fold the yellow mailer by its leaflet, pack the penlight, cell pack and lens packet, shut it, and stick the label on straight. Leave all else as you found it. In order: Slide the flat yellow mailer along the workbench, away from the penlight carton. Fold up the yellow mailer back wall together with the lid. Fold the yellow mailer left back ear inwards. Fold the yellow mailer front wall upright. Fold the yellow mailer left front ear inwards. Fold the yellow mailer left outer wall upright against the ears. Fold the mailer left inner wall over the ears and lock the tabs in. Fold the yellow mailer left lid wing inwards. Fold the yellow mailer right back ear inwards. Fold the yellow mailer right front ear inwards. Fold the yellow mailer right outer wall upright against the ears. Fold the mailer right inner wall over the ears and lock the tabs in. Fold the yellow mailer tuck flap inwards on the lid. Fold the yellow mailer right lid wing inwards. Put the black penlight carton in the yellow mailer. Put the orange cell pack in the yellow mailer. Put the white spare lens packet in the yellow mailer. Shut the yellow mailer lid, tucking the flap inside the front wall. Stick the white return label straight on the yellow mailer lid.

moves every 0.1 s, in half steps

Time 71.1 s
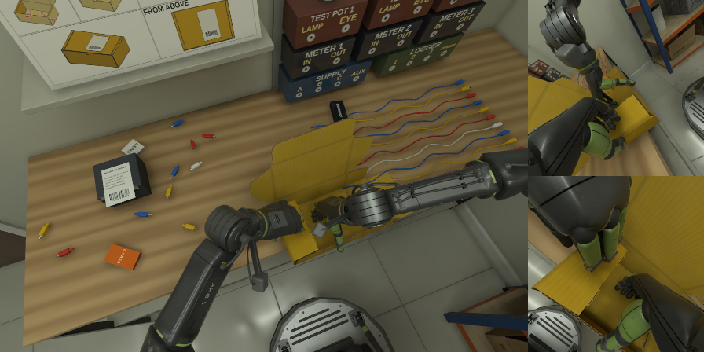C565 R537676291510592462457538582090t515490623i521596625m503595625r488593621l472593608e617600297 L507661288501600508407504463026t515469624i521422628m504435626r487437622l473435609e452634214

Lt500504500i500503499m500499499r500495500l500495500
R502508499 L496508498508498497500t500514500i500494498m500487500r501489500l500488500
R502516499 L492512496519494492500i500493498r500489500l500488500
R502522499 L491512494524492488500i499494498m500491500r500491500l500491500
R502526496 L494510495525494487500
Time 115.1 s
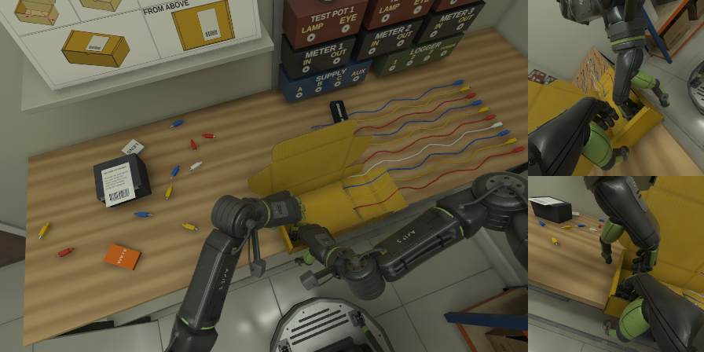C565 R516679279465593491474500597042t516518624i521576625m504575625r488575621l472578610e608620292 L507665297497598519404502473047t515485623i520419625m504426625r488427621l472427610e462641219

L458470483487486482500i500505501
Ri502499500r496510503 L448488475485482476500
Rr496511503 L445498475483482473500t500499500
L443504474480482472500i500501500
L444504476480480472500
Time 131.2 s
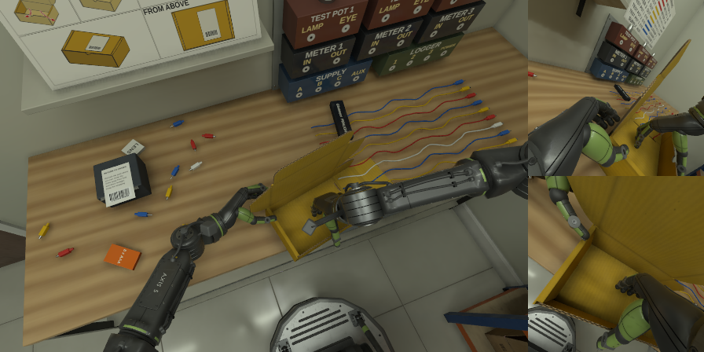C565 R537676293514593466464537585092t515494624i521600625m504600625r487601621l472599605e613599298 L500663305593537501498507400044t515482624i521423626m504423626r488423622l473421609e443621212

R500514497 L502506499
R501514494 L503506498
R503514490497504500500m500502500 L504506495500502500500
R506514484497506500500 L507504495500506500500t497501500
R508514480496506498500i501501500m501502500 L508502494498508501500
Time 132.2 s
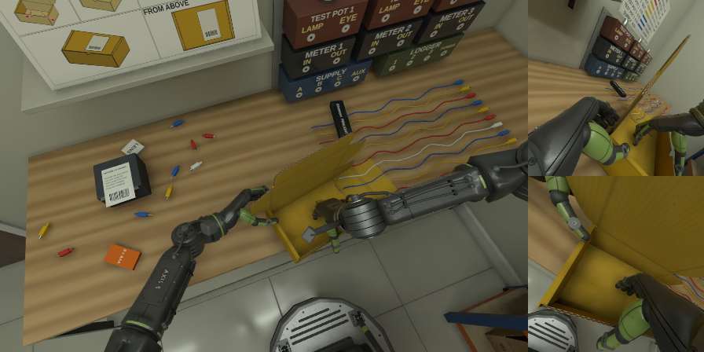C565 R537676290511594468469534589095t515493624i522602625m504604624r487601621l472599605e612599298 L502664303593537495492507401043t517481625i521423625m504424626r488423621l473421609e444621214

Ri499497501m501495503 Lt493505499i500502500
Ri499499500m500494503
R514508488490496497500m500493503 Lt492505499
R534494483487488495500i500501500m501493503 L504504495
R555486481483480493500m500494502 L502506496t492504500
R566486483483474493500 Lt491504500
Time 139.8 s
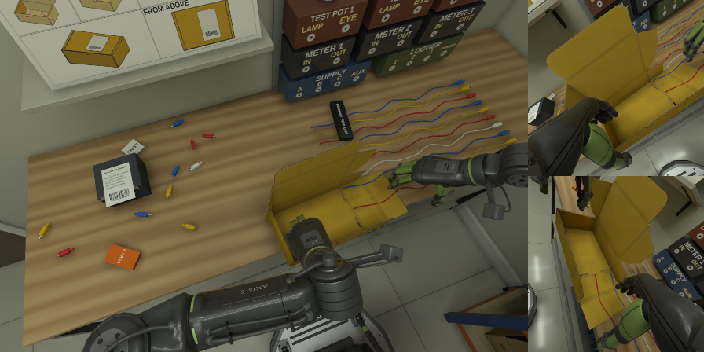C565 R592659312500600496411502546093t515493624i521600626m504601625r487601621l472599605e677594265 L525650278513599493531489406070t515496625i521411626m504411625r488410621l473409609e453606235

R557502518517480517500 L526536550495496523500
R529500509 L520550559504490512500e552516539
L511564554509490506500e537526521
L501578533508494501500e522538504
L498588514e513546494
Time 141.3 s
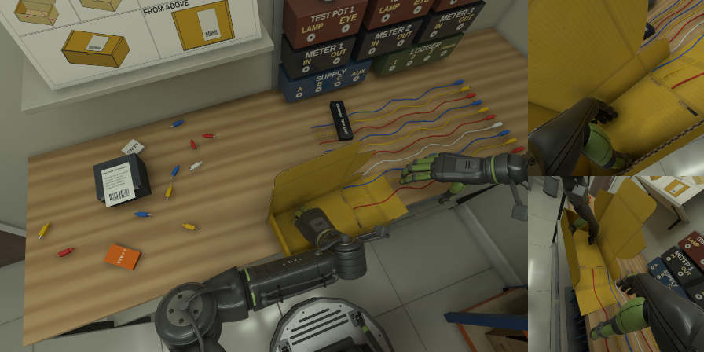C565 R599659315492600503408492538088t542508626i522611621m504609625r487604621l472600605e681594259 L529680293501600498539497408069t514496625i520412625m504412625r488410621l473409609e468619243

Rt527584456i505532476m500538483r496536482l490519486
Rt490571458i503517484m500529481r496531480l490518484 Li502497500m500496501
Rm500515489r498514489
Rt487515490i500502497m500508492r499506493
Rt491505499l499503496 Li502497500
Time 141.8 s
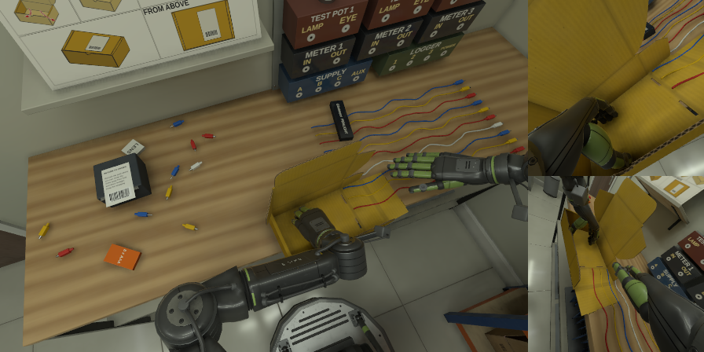C565 R599659315492600503408492538031t561601576i527642598m504651605r483643600l461619590e681594259 L529680293501600498539497408069t514496625i521411625m504412625r488410621l473409609e468619243

Rt496502500i500501499m500500499 Lm500496502
Rm500499500 Li502497500
Rt499501499m500499500l499503496e500506497 Li502497500
Rt501500499m500504495 Li501497500m500495502
Re501514494 Le500506497
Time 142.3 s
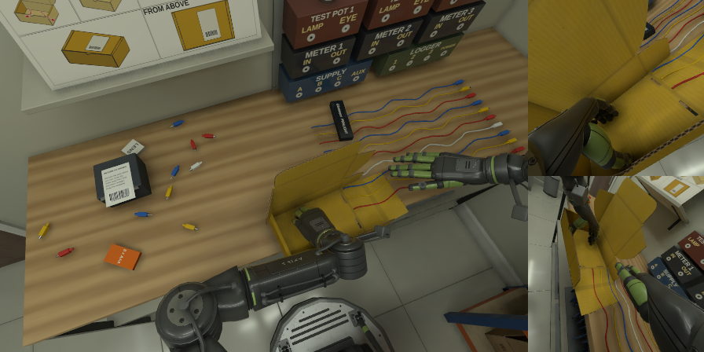C565 R599659315492600503408492538027t556604575i527643597m504648609r482645597l461620589e681595259 L529680293501600498539498408070t514496625i522410625m504412625r488410621l473409609e468619243

Rt499500500 Li500498500
R499500498500500500500e501516494 Li499499500m500494502e502506496
Re501516494 Li499500500
hold
R496498501e499514498 Li499501500m501493502
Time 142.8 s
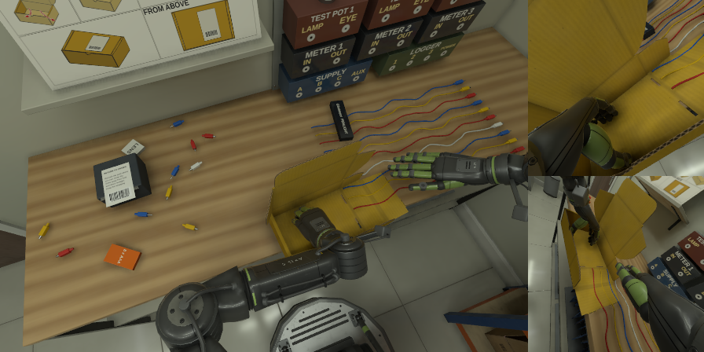C565 R599659315492600503408491538028t555604575i527643597m504650606r482645597l461620589e681598258 L529680293501600498539497408070t514496625i522408625m503412625r488410621l473409609e468619242

Re499522496 Li499502500
Re499520496
Re498520497 Li499502500m501493502
Re500526493 Lm501492502
Re498526494 Li500502500
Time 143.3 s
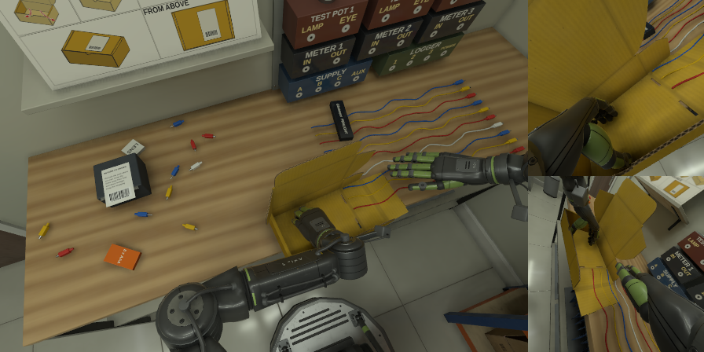C565 R599659315492600503408491538028t555604575i527643597m504650606r482645597l461620589e681605256 L529680293501600498539497408070t514496625i521410625m504412625r488410621l473409609e468619242

Re497526495
Re494532495 Lm501491502
Re491542491
R497500500e489550491
Re486554490 Lm501491502
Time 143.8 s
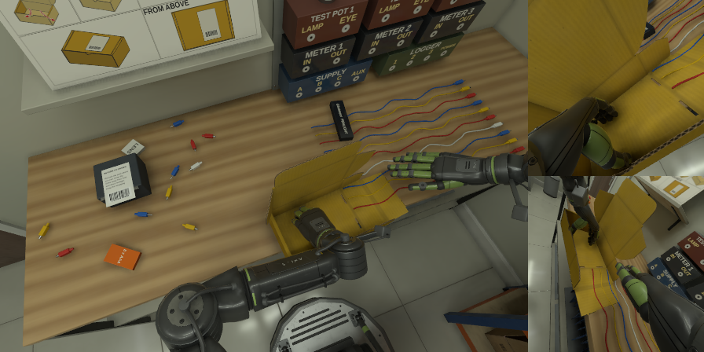C565 R599659315491600503408491538028t555604575i527643597m504650606r482645597l460620589e679615254 L529680293501600498539497408069t514496625i521411625m504412625r488410621l473409609e468619242

Re487542492
Lm501490502
hold
hold
R494516529501484502500 L498512497
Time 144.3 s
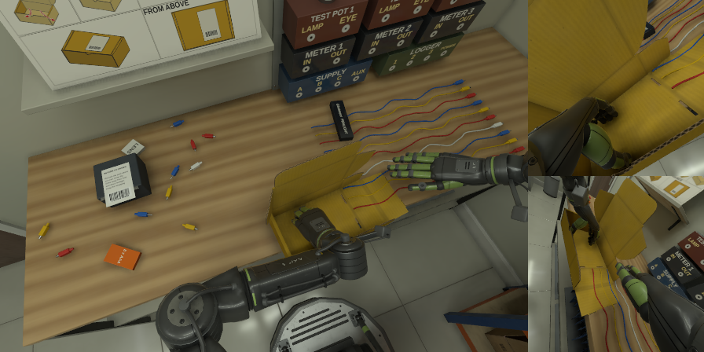C565 R599659315492600503408491538028t555604575i527643597m504650606r482645597l460620589e678620253 L529680293501600498539497408069t514496625i521411625m504411625r488410621l473409609e468619242

R486534556502468506500 Li500500501
R480542565499462508500 Li500499500
R483542566500464507500 L499512498
R482540564501464509500 Lm500490502
R481540563501464509500 L498512497
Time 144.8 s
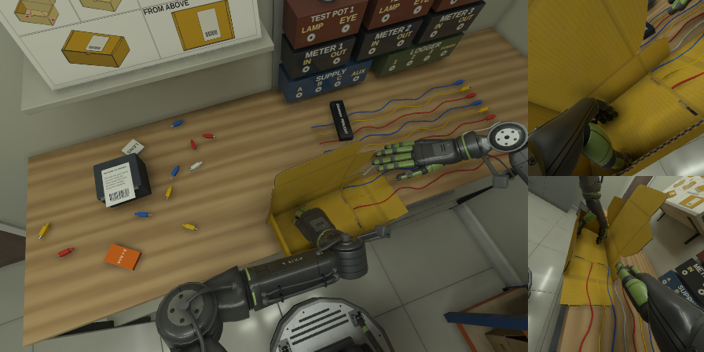C565 R595670331483599499402484506028t555604575i527643597m504650606r482645597l460620589e659633268 L529679293501600497539497408070t514496625i521410625m504411625r488410621l473409609e468619243

R478542555502466506500
R472542544503472505500
R463538517502484503500
R456532487 Lm501488501
R471524462l500502497
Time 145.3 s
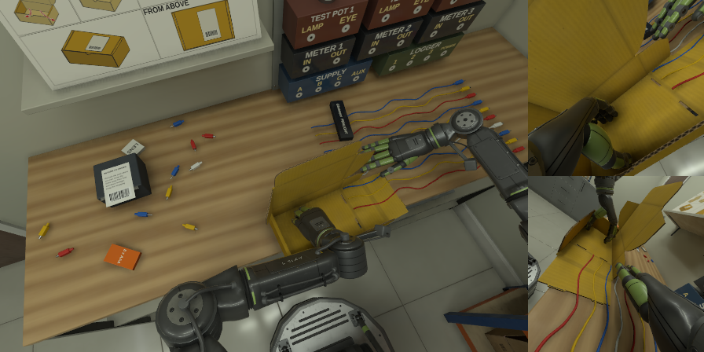C565 R586681339479598496403479485028t555604575i526643597m504650606r482645597l460620588e641635278 L529679293501600497539497408069t514496625i521410625m504412626r488410621l473409609e468619243

R489514449502500499500
R500506441
R499504437 Lm501488501
R497502436500504500500i503500500
R491500438500508500500i503500500m500499500 Lm501488501
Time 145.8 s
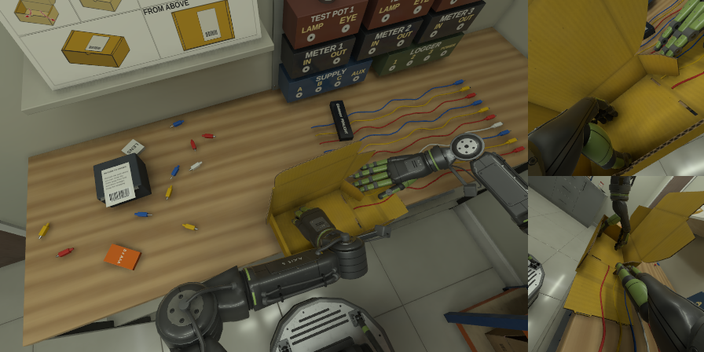C565 R584683323479598497403479487028t555604575i525643597m504650606r482645597l461620589e652640266 L529679293501600497539497408070t514496625i521410625m504411625r488410621l473409609e468619243

R483500438500512500500m500503496
R478500442499518498500i502500500 Lm501487501
R476498449499522496500
R473494455500524493500m501505494
R468490461499526491500i499500500
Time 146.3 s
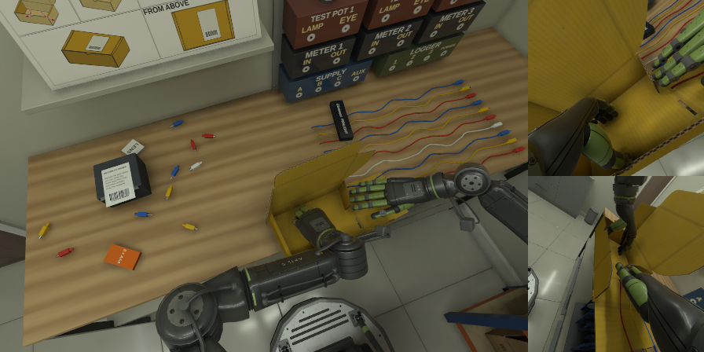C565 R579683308483599501402483505028t555604575i528643597m503650607r482645597l461620589e661641256 L529679293501600497539497408070t514496625i521410625m504410625r488410621l473409609e468619242

R464490467499528491500m502505493
R462490473499528491500
R459492477499526491500m501504493
R458494483498526494500m501504493
R460494489500524497500m500504493 Lm501488501
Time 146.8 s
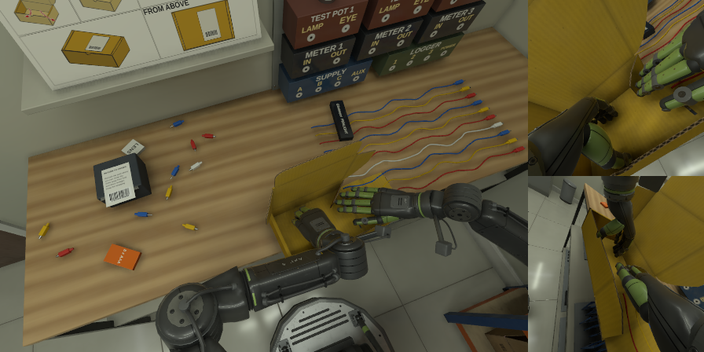C565 R570681301491600503404490528029t555604575i527643597m505652604r482645597l461620589e659645254 L529679293501600497539497408070t514496625i521410625m504410625r488410621l473409609e468619243

R462496495502522499500m500503493
R472496498500520500500m500503493
R499490496500504500500m500501496
R530482494501486502500m500502497 Lm500490501
R540466498502480506500m499501499
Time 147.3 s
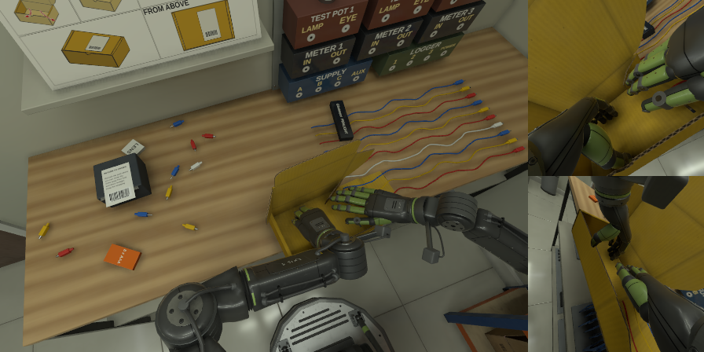C565 R566679300492600504409491540030t555604575i527643597m505654599r482645597l461620588e657646253 L529679293501600497539497408071t514496625i521410625m504409625r488410621l473409609e468619243

R543458502501480509500m499501500 Lm500491501
R561468496501480509500
R582486491501482509500m500499502
R594498487501484509500m500498504 Lm500492502
R593502483501486509500
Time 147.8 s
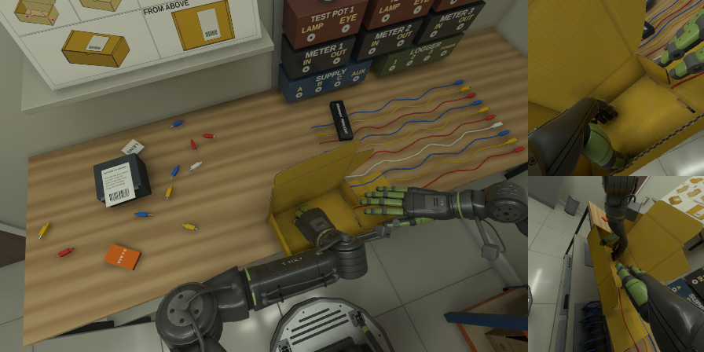C565 R586672298482598504404481520031t555604575i527643597m504655600r482645597l461621588e676628247 L529679293501600497539497408071t514496625i521410625m504409625r488410621l473409609e468619243

R573502468501490504500e558410464
R547502449498492501500m500499501e539434462
R535504439497492500500e523484439 Lm501493502
R541504429499492498500e514518409
R542518431500492500500e506524405
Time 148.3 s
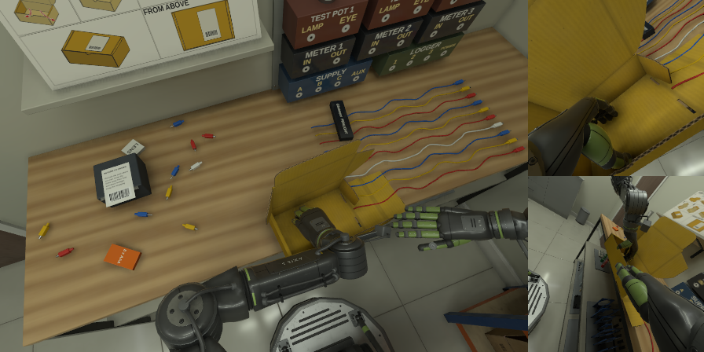C565 R601673284479598503403478512030t555604575i527643597m504653602r482645597l461621588e687618230 L529679293501600497539497408070t514496625i521410625m504410625r488410621l473409609e468619242

R515552462500496507500
R488576501499498513500 Lm500493501
R481562528500496510500 Lm500495501
R482534544501494504500
R485512552503492500500l499502497
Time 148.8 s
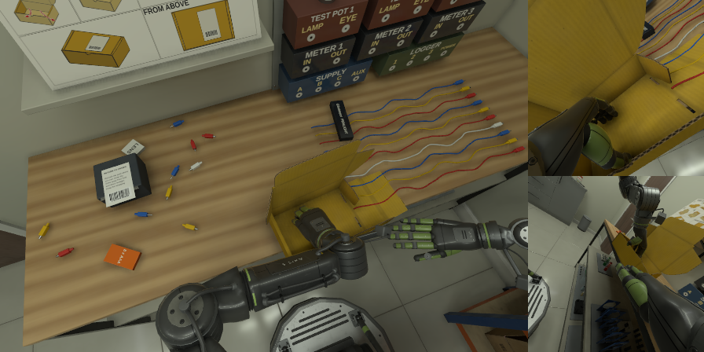C565 R601686284471596503405471508030t555604575i527643597m504653602r482645597l461621588e682629227 L529679293501600497539497408071t514496625i521410625m504409626r488410621l473409609e468619242

R487500554507492500500
R480496551507494500500 Lm500495501
R470494548509494499500r499500500
R458492542510494500500
R449490536510494500500
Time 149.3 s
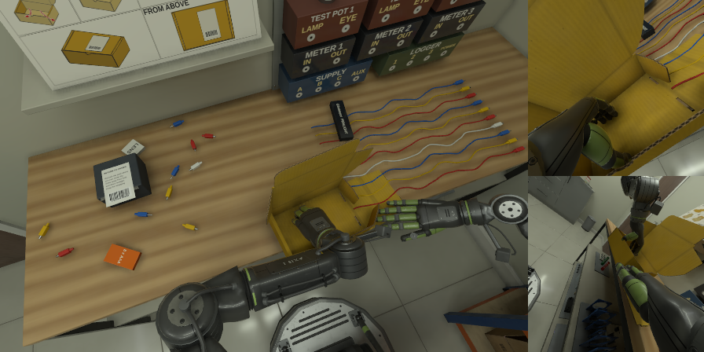C565 R594686298471595508404471498030t555604575i527643597m505653603r483644598l460621588e674636239 L529679293501600497539497408071t514496625i521410625m504409625r488410621l473409609e468619242

R448492527513490501500 Lm501497501
R451492520516486501500
R452494515516484501500m499502498
R450496509514482502500m500501499 Lm501499502
R456496500510478500500i501502497
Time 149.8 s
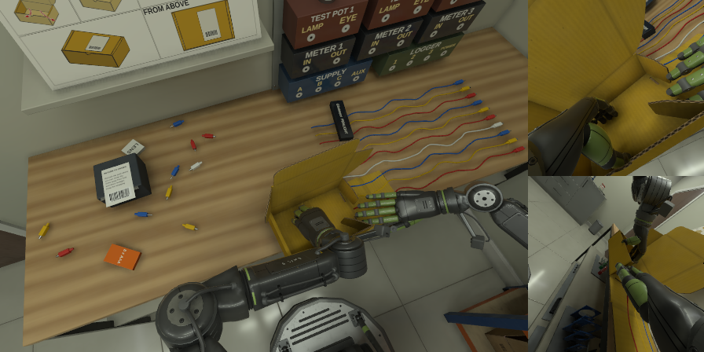C565 R581684304467593516406470482030t555604575i526642598m504654601r482645597l460621588e665643247 L529679293501600497539497408071t514496625i521410625m504408625r488410621l473409609e468619242

R466496490504476499500i502502497m500499501 Lm501500502
R474496484503480500500
R485498486i503501499
R502496506500500500500
R517496524500508500500
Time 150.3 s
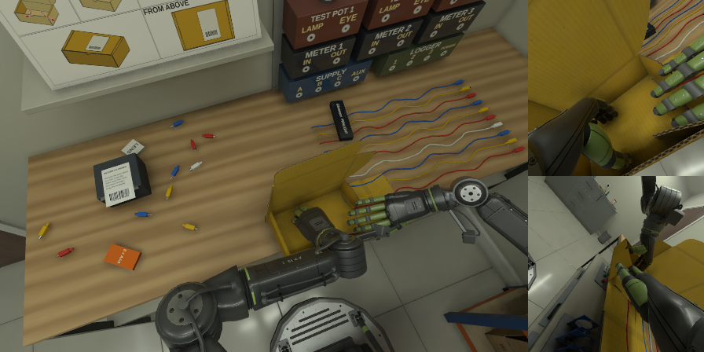C565 R575684302465593514410471469030t555604575i526643597m504653602r482645597l460621588e661645251 L529679293501600497539497408070t514496625i521410625m504411625r488410621l473409609e468619242

R529496531500512500500i502501500
R537496525499516498500
R547496518499520498500
R547496511497518500500i499499501l500502497 Lm500497501
R528498505500510500500
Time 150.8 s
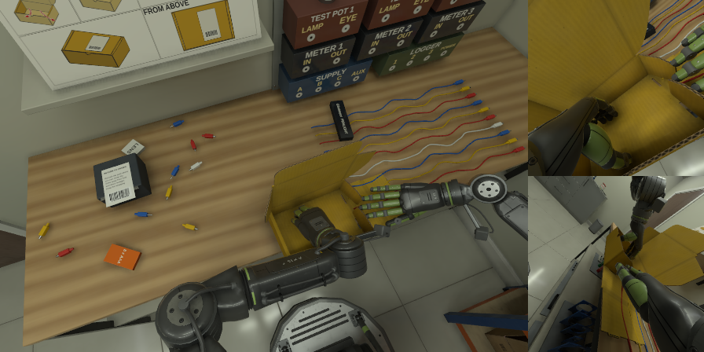C565 R587683309468593517406471484030t555604575i528644597m504653602r482645597l460621588e666641248 L529679293501600497539497408070t514496625i521410625m504411625r488410621l473409609e468619242

hold
hold
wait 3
R497500500 Li500501500m501498502
hold
hold
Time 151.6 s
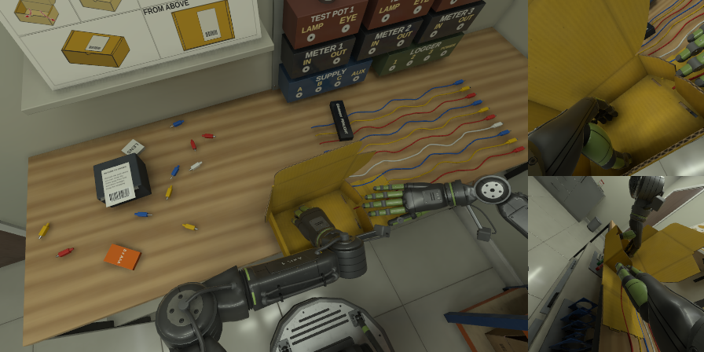C565 R587684310468593518406471485030t555604575i527643597m504653602r482645597l461621588e667641247 L529679293501600497539497408070t514496625i521411625m504410625r488410621l473409609e468619242

R523500464492514499500 L498508497483500493500
R550500428482526498500 L496502501469500488500
R559500414482530498500e572438422 L496502501465500485500i500499500m500498502
R555500415482530498500e555448412 L496502501467502484500m500497502e499488506
R552504417482530498500e534470400 L496502501467502484500
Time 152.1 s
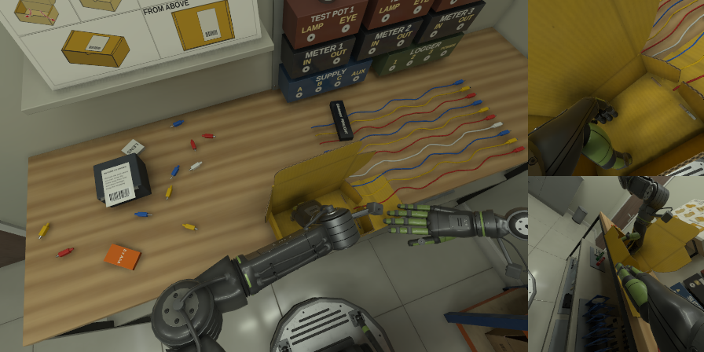C565 R600684292473595512405472510030t555604575i527643597m504653602r482645597l461621588e681630230 L529677294509597477538476411069t514496625i521411625m504411625r488410621l473409609e468616244

R546512423482532498500e520478397 L497504500467500484500
R519530437489532498500e505492418 L498506497477500489500
R491546453494534499500 Li500498500
R472556461497534500500
R466554470500532500500 L500512490493500497500
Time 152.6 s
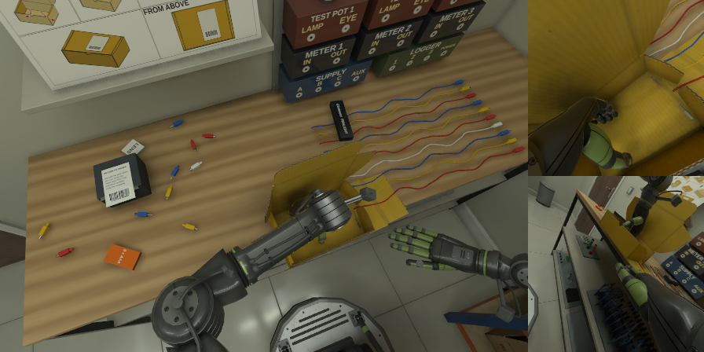C565 R602695276477597512414474545030t555604575i527643597m504653602r482645597l461621588e680631208 L528676295515593465536462415069t514496625i521411625m504411626r488410621l473409609e469615245

R466536497502522499500
R469518525500512500500
R474500536500506500500 Lm500497501
R481486533 Li501498501
R487472519
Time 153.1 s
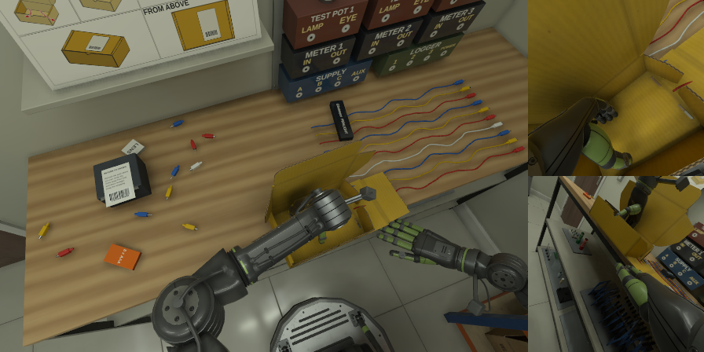C565 R596697282478597514419474552030t555604575i527643597m505652603r483644598l461621588e672643206 L528676295515592465536462415070t514496625i521411626m504411626r488410621l473409609e469615245

R491460509500498500500
R493454507500492500500m500502498 Li501498500m501497500
R490454514502486499500e514488534 L500514490
R482458520503482500500 Lm500498500
R475462520501480502500m499504495 Lm500499500
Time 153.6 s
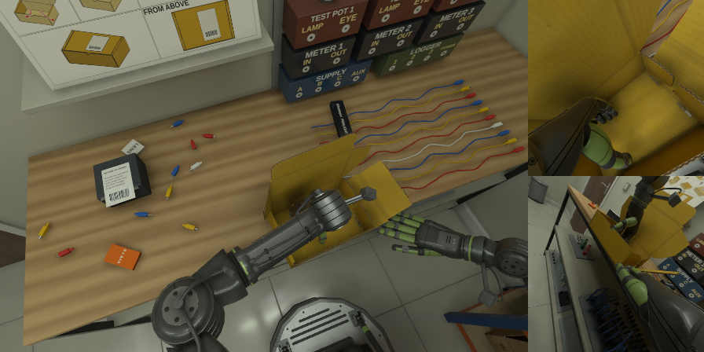C565 R593687285478597511413475543028t555604575i527643597m504649607r482645597l461621588e674641214 L528676295515593465536462415071t514496625i521409626m504409626r488410621l473409609e469615245

R471468521500478503500m499505495 Li501500500
R474474518501480502500m501506493
R499490513501488502500i499500499m502509490 Lm500500499
R526502506501494502500m503509488 Li501500500
R546506506500496500500i496501499m504509488
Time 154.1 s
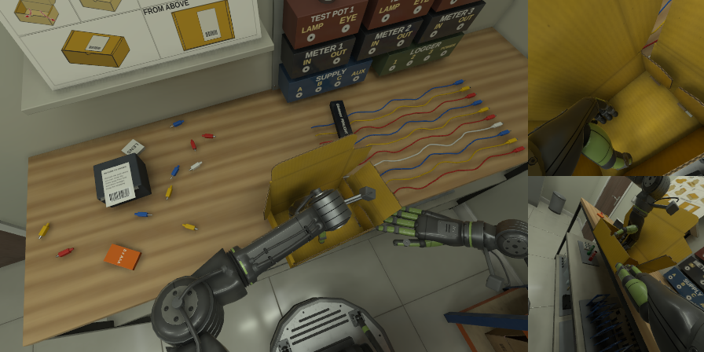C565 R594684289476597508409474532030t555604575i528643596m502653603r482645597l461621587e676638224 L528676295515592465536462415071t514496625i521410625m504409625r488410621l473409609e469615245

R560502512500494500500i496500500m505506491 Lm500501500
R572494522500488500500i499499501m504501497
R579484532500482500500i501500500m503504493e513478511 Li500501500
R583476537500480500500m499501498l499502497
R577476536500482500500m498500500
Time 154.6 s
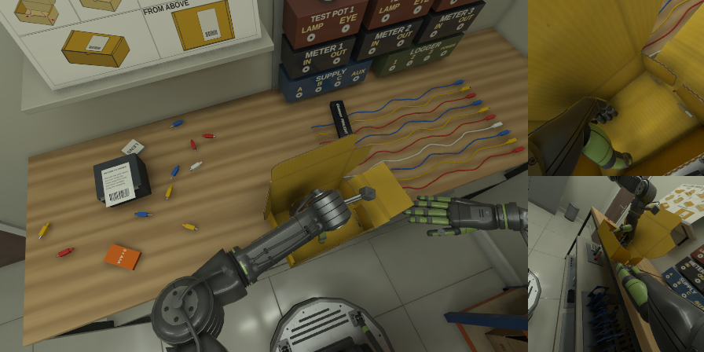C565 R615681297474596505405474519030t555604575i527644596m506654602r482645597l460621587e681631225 L528676295515592465536462415070t514496625i521410625m504410625r488410621l473409609e469615245

R547486521500488500500
R513494505m499500500
Rm500500499
hold
Rt501500500i500499501m500502497l500501499
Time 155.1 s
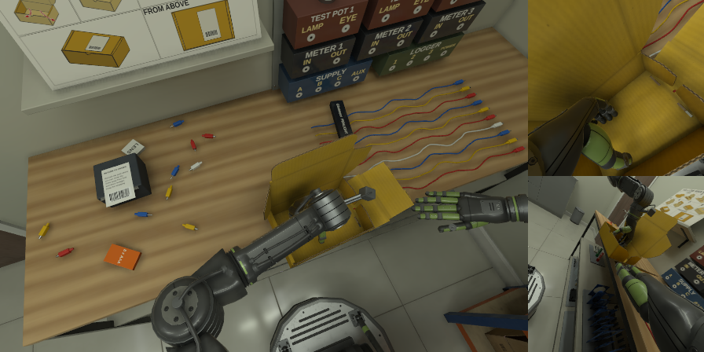C565 R618680298474596504405474516028t555604575i527644596m505650606r482645597l460621587e681630228 L528676295515592465536462415070t514496625i521410625m504410625r488410621l473409609e468615245

Rt511492504i499495506m500503496 Li500501501
Rt523468520i497487514m500491507r501495506l501500500
Rt514438538i495473522m499476515r502487512l504494506 Li500502501
Rt480415545i496473519m499464516r504472520l507490511
Rt441414530m500467509r504470517l509488511 Li501502501
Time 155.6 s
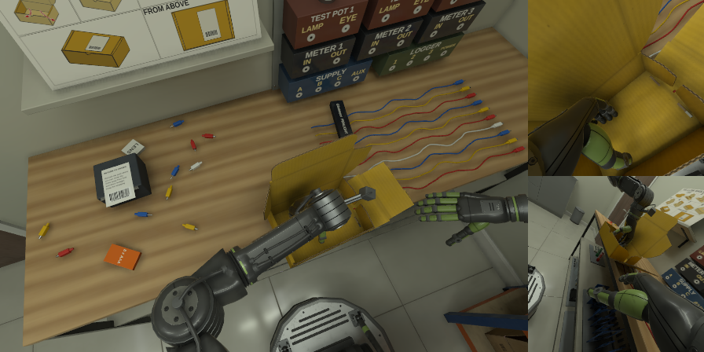C565 R618680298474596504405474516061t572546612i522619618m504625623r484630611l464616593e681630228 L528676295515592465536462415070t514496625i521410625m504410625r488410621l473409609e469615245

Rt449444512i499487506l508488509
Rt467471499r501488504l505492506
hold
Rt494496499l501499501
hold
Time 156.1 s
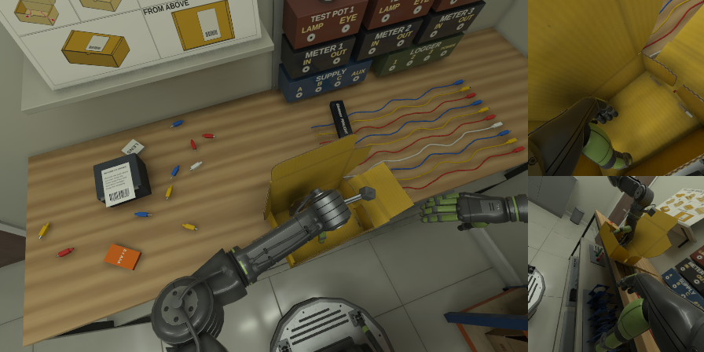C565 R618680298474596504405474516096t516488623i521606624m504607625r487607621l472604602e681630228 L528676295515593465536462415070t514496625i521411626m504410625r488410621l473409609e468615245

hold
R489494515502496503500t499510501i500485501m500489500r500488500l500492504
R479488532506492508500t499513501i500483501m500487500r500487500l500491505 Li500501500
R473486538508492511500t500514501i500486500m500488500r500487500
R472486537508492511500i500488500m500488500r500487500l501493503
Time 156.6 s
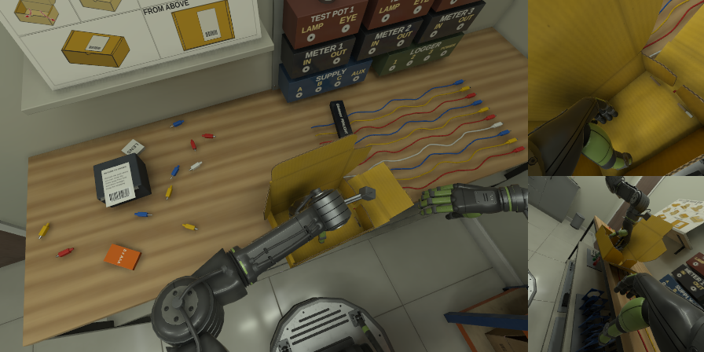C565 R614678305468594507406467509074t515503627i521589625m504593625r487592621l472596607e678633233 L528676295515593465536462415070t514496625i521411625m504410625r488410621l473409609e468615245

R472484537508492511500i500488500m500488500r500487500l501491503
R474484536507490510500t499503498i500494500m500488500r500488500l500489502
R474486536507490510500t499509499i500495500m500494500r500495500l500489501
R474484536508492511500t500511500m500495500r500497500l500496500
R473484534508492511500t500503500i500497500m500499500l500497500
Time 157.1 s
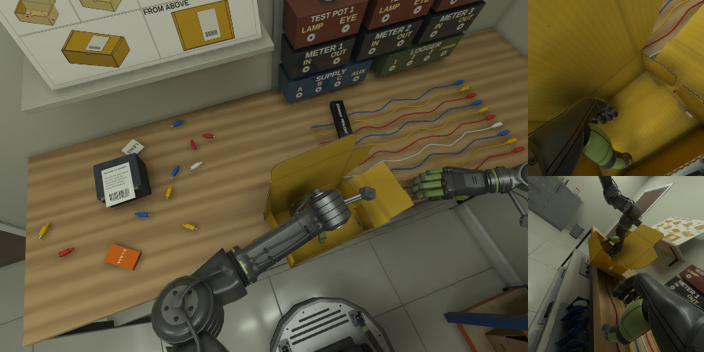C565 R606674316457590510410457499051t515513624i521578625m504580625r487579621l473582609e671638244 L528676295515592465536462415070t514496625i521411625m504410625r488410621l473409609e468615245

R473484534508492511500t501514499i500491499m500493499
R473484534508492511500t500504500i500498500m500499500r500499500
R473484531505492511500t501518497i500493499m500495499
R472490515504494512500t500497501i500505501m500501501
R469496495501496512500t500495501
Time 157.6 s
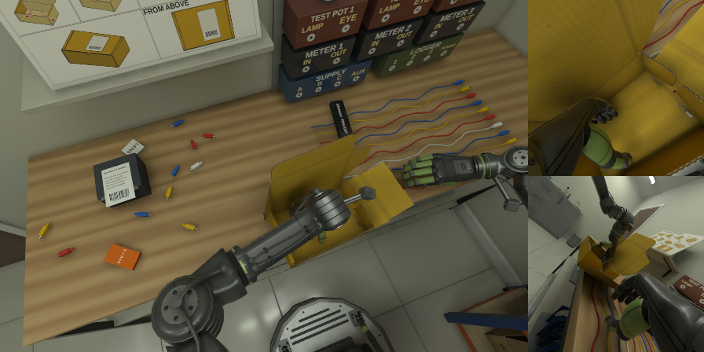C565 R598671323446584511416447490037t516523624i521574625m504576625r487578621l472580609e662642253 L528676296515592465536462415070t514496625i521411625m504410625r488410621l473409609e468615245

R465494485499496513500t499491501e489512498
R462488485498498514500
R461476486499496516500
R453470482498494514500
R447470481498494511500i500504500 Li502502501
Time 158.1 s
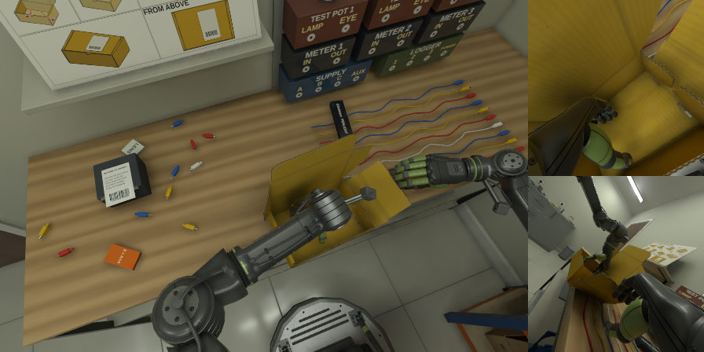C565 R587665319435576507424436488046t515516624i521577626m504577626r487578621l472580609e659646252 L528676295515592465536462415070t514496625i520411625m504410625r488410621l473409609e468615245

R446472482499494508500
R447474481499494506500
R449480480500494503500i500499500
R451484479500494500500m499501499
R451488479500496500500 Li501500500
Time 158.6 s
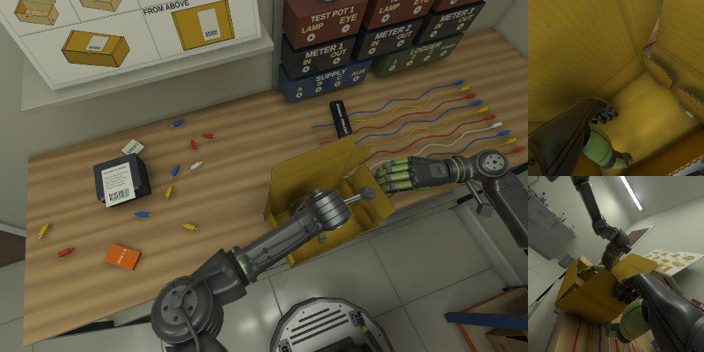C565 R573660314432573502427433484046t515516624i521577625m504577625r487578621l472580609e654649254 L528676295515592465536462415070t514496625i521411626m504410625r488410621l473409609e468615245

R451492479500496500500
R451498479500494500500e484506509
R452502480500492500500i501501500
R453508482500492500500m501500501
R453514482502492499500i501503500 Li501500500
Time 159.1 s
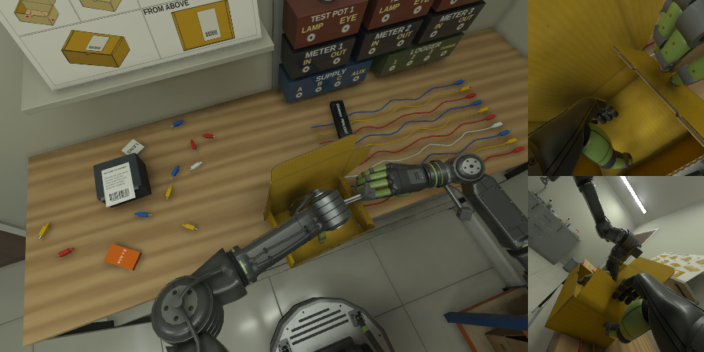C565 R560661309432573498429433480045t515516624i521573625m504578625r487578621l472580609e648651256 L528676295515592465536462415070t514496625i521411625m504410625r488410621l473409609e468615245

R456522482502490496500 Li500499500
R462532485505490489500i500506501
R470538489506490484500
R480536492508490477500t501502500
R484534494511492470500t502507500i500497500m500498500r500494500l500494500
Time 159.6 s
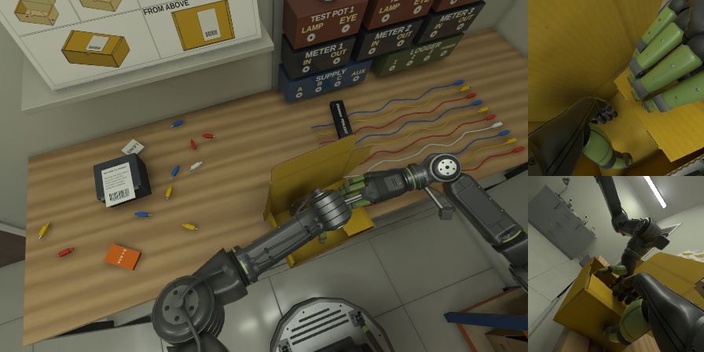C565 R554669307444583497422446469053t513511624i521580626m504578626r487578621l472580609e643651261 L528676295515592465536462415070t514496625i520411625m504410625r488410621l473409609e469615245

R485528496516496467500t503511499i500495499m500498499 Li502500501
R484522499520500469500
R484520502521504471500t502511500
R482520503519506475500t500511500m500499500 L502512489494502499500
R486512500512504486500 L502514486501502502500
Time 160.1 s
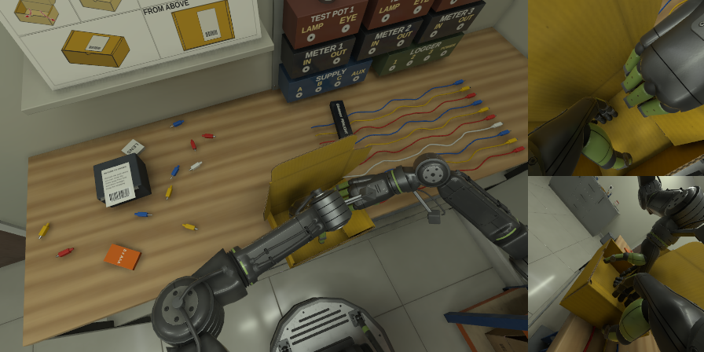C565 R551675309469594513410475464050t515511624i521576625m504575625r487572621l472575609e642647266 L528676295514593466536463414070t514496625i521411626m504410625r488410621l473409609e469615245

Rt499512499 L504516485507502503500i502499500
Rt499514498
Rt499516498i500498500m500499500 L502512489497502500500
Ri500497500 L502512489
Rt499516498i500496500
